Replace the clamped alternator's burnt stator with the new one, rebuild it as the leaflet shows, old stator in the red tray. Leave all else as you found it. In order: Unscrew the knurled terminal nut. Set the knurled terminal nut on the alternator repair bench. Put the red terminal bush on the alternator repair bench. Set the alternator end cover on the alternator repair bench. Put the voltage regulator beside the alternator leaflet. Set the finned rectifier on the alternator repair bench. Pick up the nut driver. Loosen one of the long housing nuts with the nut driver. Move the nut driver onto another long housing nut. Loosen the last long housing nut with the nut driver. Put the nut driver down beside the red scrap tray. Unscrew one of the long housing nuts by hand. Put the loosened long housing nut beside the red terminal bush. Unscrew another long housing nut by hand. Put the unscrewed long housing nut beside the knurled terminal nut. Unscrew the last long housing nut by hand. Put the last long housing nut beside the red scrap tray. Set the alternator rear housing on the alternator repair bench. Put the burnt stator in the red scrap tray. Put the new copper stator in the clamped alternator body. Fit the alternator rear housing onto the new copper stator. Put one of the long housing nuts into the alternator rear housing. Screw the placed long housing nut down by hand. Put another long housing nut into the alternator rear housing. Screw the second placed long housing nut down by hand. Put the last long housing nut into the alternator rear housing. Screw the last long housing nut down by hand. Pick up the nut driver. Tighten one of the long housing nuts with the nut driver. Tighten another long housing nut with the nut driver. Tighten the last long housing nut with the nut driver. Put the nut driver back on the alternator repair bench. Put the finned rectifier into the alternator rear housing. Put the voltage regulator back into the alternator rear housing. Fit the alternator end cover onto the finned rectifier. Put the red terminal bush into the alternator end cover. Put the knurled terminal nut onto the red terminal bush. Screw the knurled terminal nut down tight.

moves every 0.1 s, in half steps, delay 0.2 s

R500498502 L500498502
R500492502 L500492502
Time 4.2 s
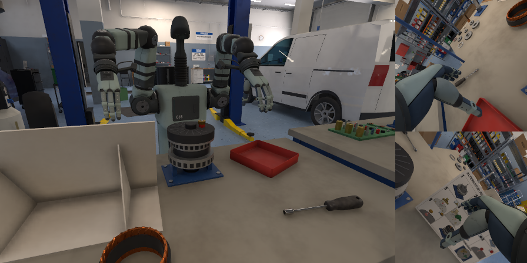C519 R439533392500600500538500407081t513490603i518589604m503590605r489590602e445473479 L543531407500600501462499593081t513510603i518411604m503411605r489410602e531476503

R500480502e500482498 L500480502e502484498
R501462504e500464498 L501462504e502466498
R501450504e500454498 L501450504e500456498
R501450504e500456498 L501450504e500458498
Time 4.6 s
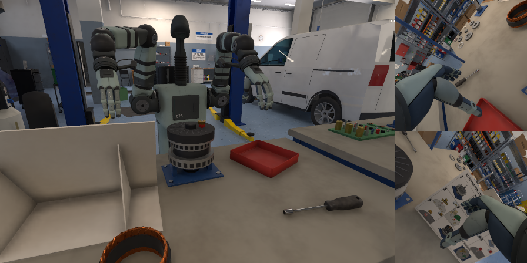C519 R439530392500600501538500407081t513490603i518589604m503590605r489590602e445472479 L543528407500600501462499593081t513510603i518411604m503411605r489410602e531475503

R500454502e499458496 L500456502e502458498
R500468502e503460493 L500468502e503460495
R500486502
hold
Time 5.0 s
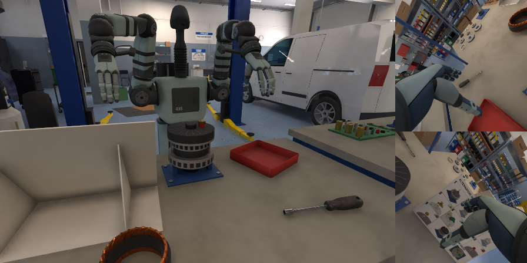C519 R439521392500600500538500407081t513490603i518589604m503590605r489590602e445463479 L543519407500600501462499593081t513510603i518411604m503411605r489410602e530466503

hold
hold
hold
B499499500
B495493498
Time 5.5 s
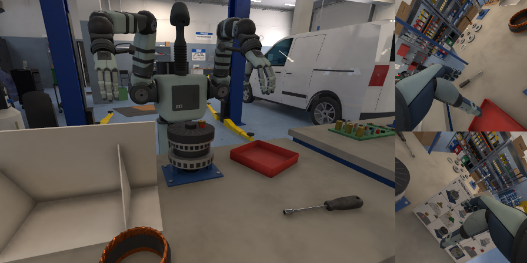C519 R439520392500600501538501407081t513490603i518589604m503590605r489590602e445460479 L543518407500600501462499593081t513510603i518411604m503411605r489410602e531463503

B487481495
B478469493
B470459491
B466453489
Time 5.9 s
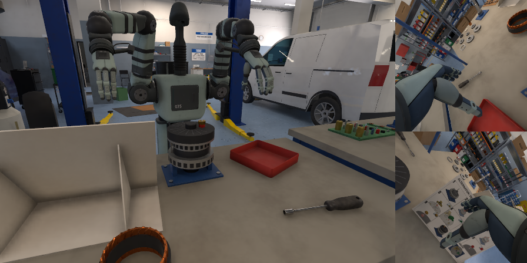C519 R437519392500600501537501407081t513490603i518589604m503590605r489590602e441460480 L542518407500600501463499593081t513510603i518411604m503411605r489410602e527463504

B465451488
B466453488
B470459490
B477468492
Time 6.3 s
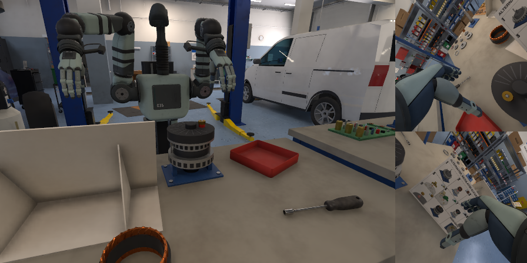C519 R407519400501600500534500406081t513490603i518589604m503590605r489590602e417460487 L511517411501600501466499594081t513510603i518411604m503411605r489410602e503463508

B486479495
hold
hold
R508498500
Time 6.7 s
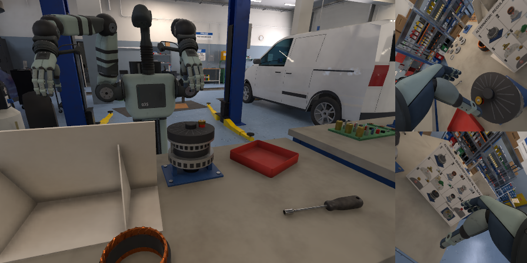C519 R386519406501600500532500405081t513490603i518589604m503590605r489590602e399460492 L491517414501600501468499595081t513510603i518411604m503411605r489410602e486463511

hold
hold
hold
hold
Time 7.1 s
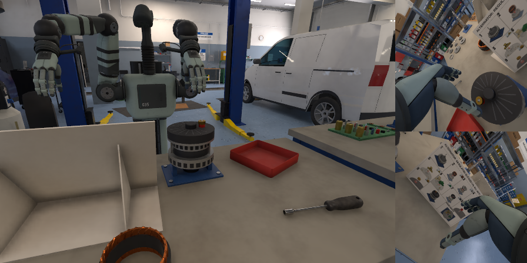C519 R389519405500600501532501405081t513490603i518589604m503590605r489590602e399460492 L494518414500600501468499595081t513510603i518411604m503411605r489410602e486463511

hold
hold
hold
hold
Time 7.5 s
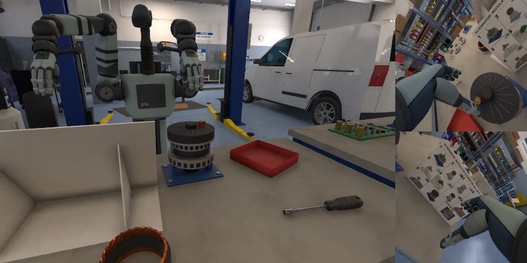C519 R387519405500600500532500405081t513490603i518589604m503590605r489590602e399460492 L492518414501600501468499595081t513510603i518411604m503411605r489410602e486463511

hold
Li501500500r500509501
Lm501500500r500536496
Li502500500m502500500r502554473
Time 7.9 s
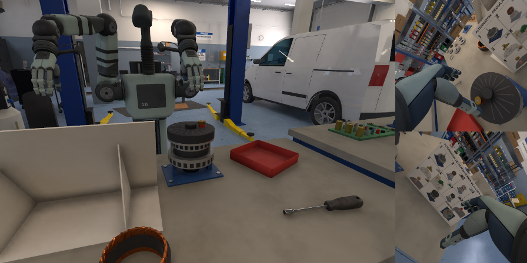C519 R387519405500600501532500405081t513490603i518589604m503590605r489590602e399460492 L492518414500600501468499595081t513510603i518411604m503411605r489410602e486463511

Lr502544457
Lr502520462
hold
Lr500501494
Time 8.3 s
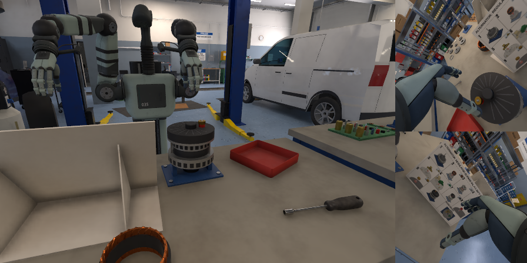C519 R387519405500600500532500405081t513490603i518589604m503590605r489590602e399460492 L492518414500600501468499595081t513510603i520411604m505411605r491464578e486463511

Li500501501r500499496
L503504504500504500500t500497501i500506501m500504500
L507510505500512500500t500493501i500510501m500507500
L511520504500522500500t500490501i500511500m500510500
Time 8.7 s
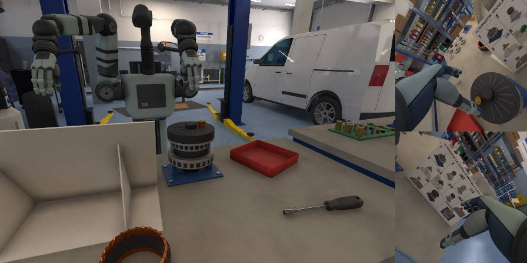C519 R387519405500600500532500405081t513490603i518589604m503590605r489590602e399460492 L492518414500600501468499595081t513511603i520411604m505411605r491467558e486463511

L515528505498530500500t500489500m500511500
L520532506498534500500t500489500i500506499m500511500
L520534506500536500500t500489500i500507500m500511500
L520534506500536500500t500489500i500510500m500511500
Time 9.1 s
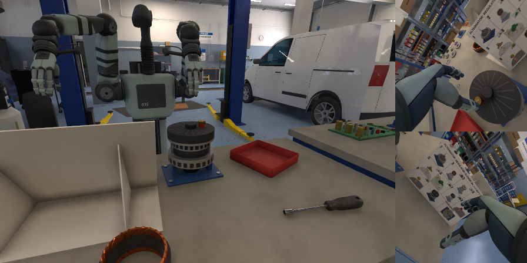C519 R387519405500600500532500405081t513490603i518589604m503590605r489590602e399460492 L494522414501600501482499598065t513500605i520424606m505421605r491466556e491463512

L520534506500536500500t500495500i500505500m500505500
L518534507498536500500t500496500i500505500m500505500
L518534507498536500500t500497500i500503500m500503500
L518534507500536500500t500496500i500503500m500503500
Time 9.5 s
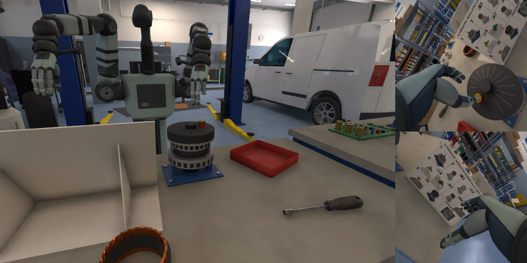C519 R387519405500600501532500405081t513490603i518589604m503590605r489590602e399460492 L498528415501600501505499600044t513489605i520433605m505433605r491466556e501465511

L517530505500534500500t500494499i500504499m500503499r500500499
L515524505500526502500t501481496i499510498m500510497r500500497
L509518504500520502500t500498500i500501500m500502500r501500500
L505510503500512500500t500505501i501497501m500497501r500500501
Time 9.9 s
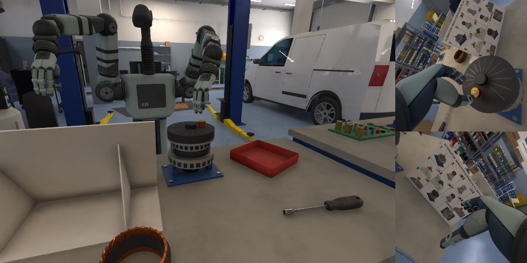C519 R387519405500600500532500405081t513490603i518589604m503590605r489590602e399460492 L502536416501600500534500594035t513484604i520437605m505437605r491466556e509468509

hold
hold
Li500499500
hold
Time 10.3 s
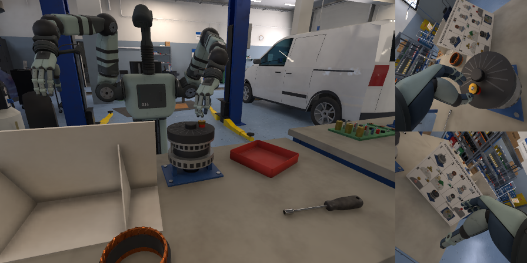C519 R388519405500600500532500405081t513490603i518589604m503590605r489590602e399460492 L503539416500600500543500590032t513483604i520438605m505438605r492466555e512470507

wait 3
L499498504
hold
hold
L498500502
L496512503
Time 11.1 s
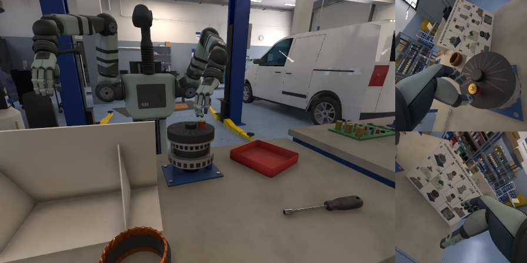C519 R387519405500600500532500405081t513490603i518589604m503590605r489590602e399460492 L503539416500600500542500591035t513484605i520437605m505437605r491466556e512470508

L493526504
L495532503
L496528503
L498516502
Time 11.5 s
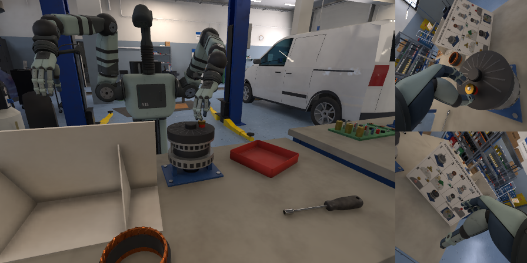C519 R387519405500600500532500405081t513490603i518589604m503590605r489590602e399460492 L502543417500600500542500591035t513484605i520437605m505437605r491466556e512471507

hold
L499502504
Lt500498500i500501500m500501500
Lt500494500i500505500m500505500
hold
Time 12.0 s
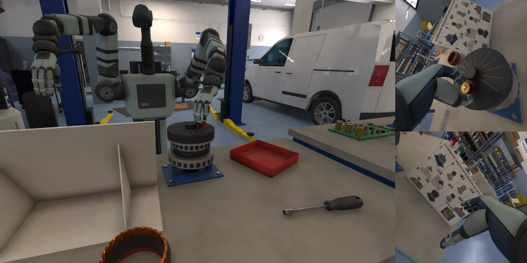C519 R388519405500600500532500405081t513490603i518589604m503590605r489590602e399460492 L502545417500600500542500591035t513484605i520437605m505437605r491466556e512471506

Lt500495500i500505500m500505500
Lt500496500i500505500m500505500
Lt500496500i500505500m500505500
Lt500496500i500505500m500499500
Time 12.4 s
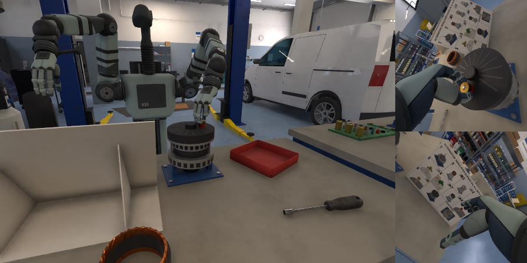C519 R387519405500600501532500405081t513490603i518589604m503590605r489590602e399460492 L502546417500600500542500591023t513478605i520443605m505442605r491466556e512471506

Lt500499500i500501500m500501500
Lt500491498i500504499m500506498r500500499
Lt501485495i499507498m500510497r500500497
Lt501485495i499508497
Lt501484495i499509497m500510496
Lt501485495r500500498
Lr500500498
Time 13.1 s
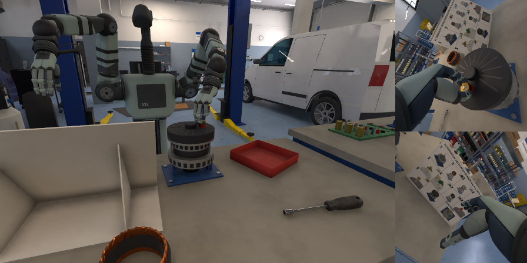C519 R387519405500600500532500405081t513490603i518589604m503590605r489590602e399460492 L502546417500600500542500591017t513475604i520446605m505444606r491466553e512471506

Lr500500498
L498498502500498500500
L498498502500484500500r500500498
L498498502500470500500
L498498502500462500500
L498498502500460500500t503484495i498508498r500499498
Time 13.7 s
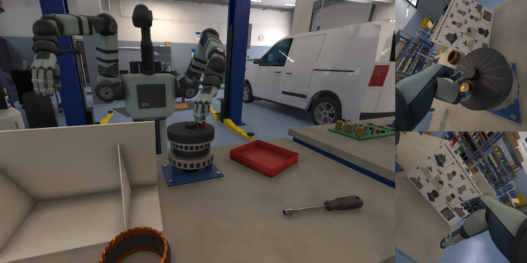C519 R387519405500600500532500405081t513490603i518589604m503590605r489590602e399460492 L502546417500600500541500591017t513475604i521446605m506444605r491466550e511471506

L500498502500460500500t504483495m499510497
L500498502500460500500t504482494i498509497m499511496
L498498502498458500500r500499499
L498498502500458500500t502484495i498508497m500509496
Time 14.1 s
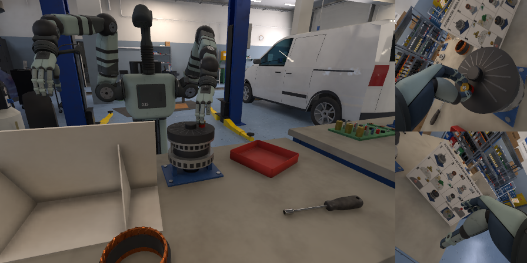C519 R387519405500600500532500405081t513490603i518589604m503590605r489590602e399460492 L502546416500600500511500599017t513475604i520446605m506444605r491465548e506468507

L500498502500460500500t502482494i498509497m500510496
L500498502500464500500t502488497i499506499m500507498
L500498502500476500500t501496499i500502499m500502499
Lt500501500i501500500m499500500
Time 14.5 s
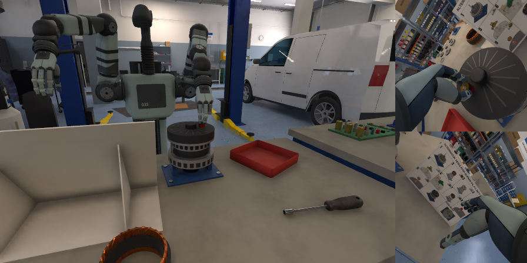C519 R387519405500600501532500405081t513490603i518589604m503590605r489590602e399460492 L502546416500600500481500598017t513475604i520446605m506444605r491464547e498466507

Li500499500m500499500
hold
Lt500501500i500499500m500499500
Lt500503500i500497500m500497500
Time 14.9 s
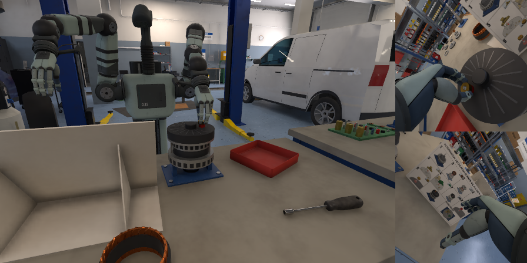C519 R387519405500600500532500405081t513490603i518589604m503590605r489590602e399460492 L502546416500600500471500596021t513477605i521445606m505443606r491464547e496466506

Lt500507500i500492500m500493500r500501503
Lt500507500r500501504
Li499495500m500497500r500501504
Lt500502500r500501505
Lr500501504
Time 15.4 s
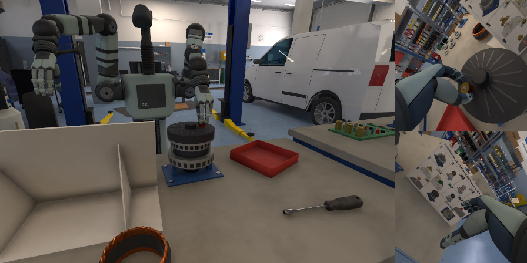C519 R387519405500600500532500405081t513490603i518589604m503590605r489590602e399460492 L502546416500600500471500596032t513483605i521438606m505437606r491465549e496466506

Lr500501503
Lr500500502
hold
hold
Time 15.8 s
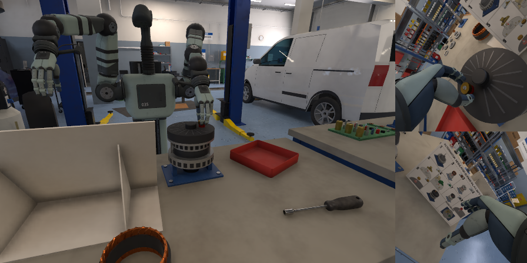C519 R387519405500600500532500405081t513490603i518589604m503590605r489590602e399460492 L502546416500600500471500596036t513485605i520437606m505436606r491466554e496466506

L496498519
L497496535
L515496536
L535498521m500504499
L540498484i499508499m500505498
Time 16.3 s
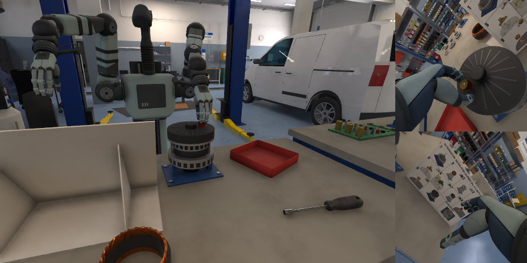C519 R387519405500600501532501405081t513490603i518589604m503590605r489590602e399460492 L502545419500600500471500596038t513485605i520434606m505433606r491466555e496465509

L526498450i499510499m500502499
L495500448i500503500
L467500470m500499500
L454498485i500499500
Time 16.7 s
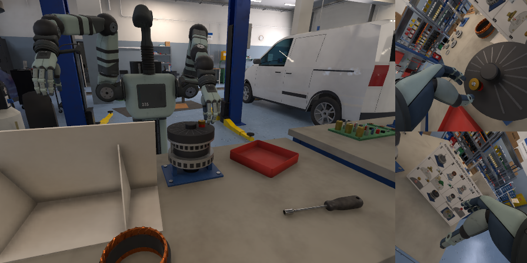C519 R388519406500600500532500405081t513490603i518589604m503590605r489590602e399460492 L508545415500600500471500596034t513485605i520438605m505438605r491466555e499467506

L448496494t506496500i500499500
L450498523t510493500
L464500552t508491500
L501498553t501498500
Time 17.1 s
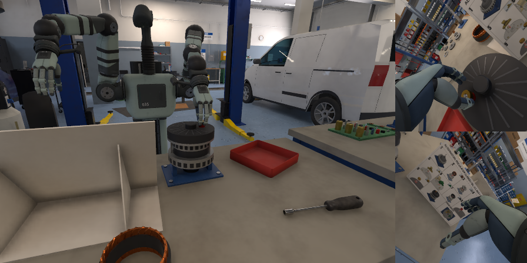C519 R388519406500600500532500405081t513490603i518589604m503590605r489590602e399460492 L501545412500600501471499596041t508491604i520438605m505437605r491466555e494468502

L534498536
L556502523t498501500
L563504518m498507500
L548506486m498508500
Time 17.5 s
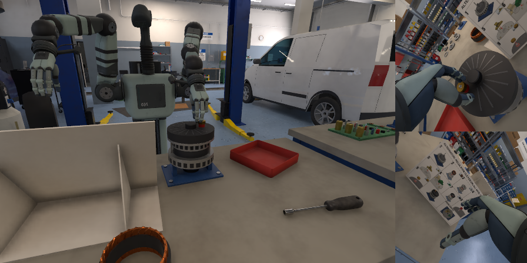C519 R387519405500600501532500405081t513490603i518589604m503590605r489590602e399460492 L500544420500600499472501596038t514484604i520436605m507430605r491466555e494464509

L531508451i498503500m499503500
L495504446m500499500
L467500470m500499500
L452496487
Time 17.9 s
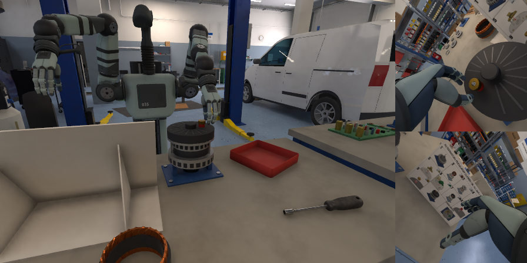C519 R388519406500600500532500405081t513490603i518589604m503590605r489590602e399460492 L508545416500600500471500596034t513484604i520437605m505438605r491466555e499467506

L446494497t506498500i501500500
L450496523t512494501
L465498550t510491500
L500498551t502497500
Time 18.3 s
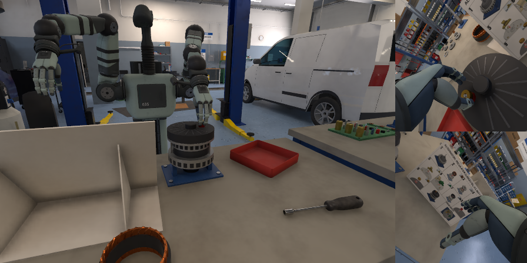C519 R388519406500600500532500405081t513490603i518589604m503590605r489590602e399460492 L499545413500600500471500596038t510488604i520437605m505437605r491466555e494468502

L534498536t499500500
L556500525
L563502518t498501500m498507499
L550502486m498510498
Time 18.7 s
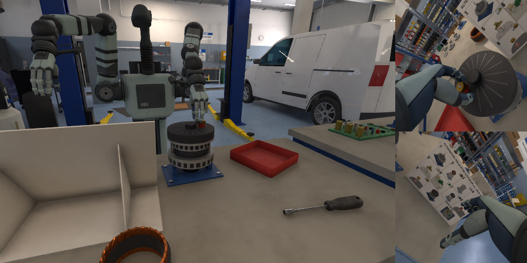C519 R387519405500600501532500405081t513490603i518589604m503590605r489590602e399460492 L498545419500600500472500596037t514483604i520437605m507430606r491466555e494465509

L529500453i497508499m500504499
L494498450i499503500m500501500
L467500468m500499500
L454498483i500499500
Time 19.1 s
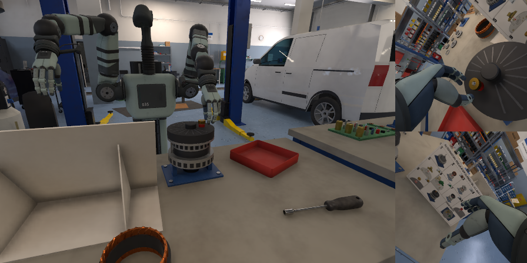C519 R388519406500600500532500405081t513490603i518589604m503590605r489590602e399460492 L508545415500600500471500596034t513484604i520437605m505438605r491466555e499467506

L448496494t506497500m500499500
L450498523t511494501
L466498552t510491500
L501498553t502497500
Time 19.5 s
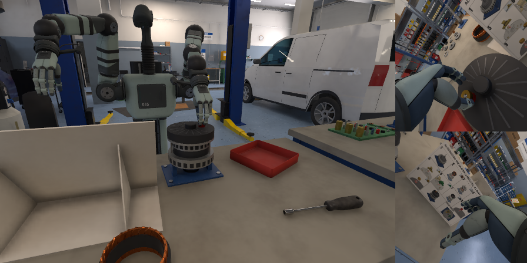C519 R388519406500600500532500405081t513490603i518589604m503590605r489590602e399460492 L499545412500600500471500596038t510488604i520437605m505437605r491466555e494468502

L534498536t499500500
L556500523
L565502517m498507499
L550502486m498510499
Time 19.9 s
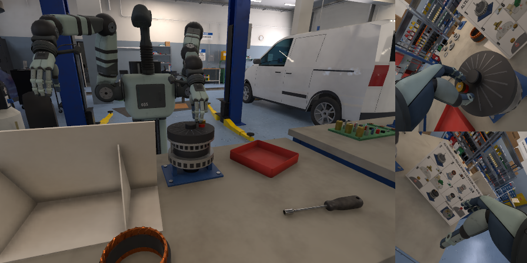C519 R386519405500600501532500405081t513490603i518589604m503590605r489590602e399460492 L499545420500600500472500596039t514484604i520436605m507428606r491466555e494464509

L529500453i498508500m500504500
L494498450i500503500m500501500
L470500472i500501500m500499500
L467500507
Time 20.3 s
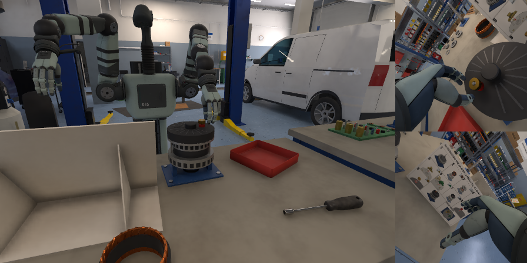C519 R388519406500600500532500405081t513490603i518589604m503590605r489590602e399460492 L508545416500600500471500596034t513484605i520436605m505438605r491466555e499467506

L473500528i500499500m500499500
L485498526t507496500
Lt502498500
hold
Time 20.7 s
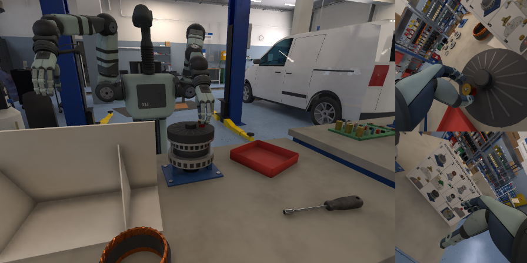C519 R387519405500600500532500405081t513490603i518589604m503590605r489590602e399460492 L503545416500600500471500596036t512485605i520437605m505437605r491466555e496467505

Lt499500500
hold
L501498504
hold
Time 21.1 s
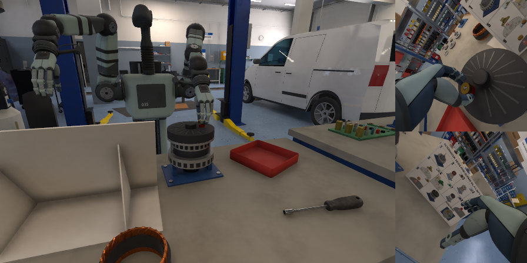C519 R387519405500600501532500405081t513490603i518589604m503590605r489590602e399460492 L502545416500600500471500596034t513484604i520437605m505437605r491466555e496466506

hold
hold
L503500504
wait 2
L498498502
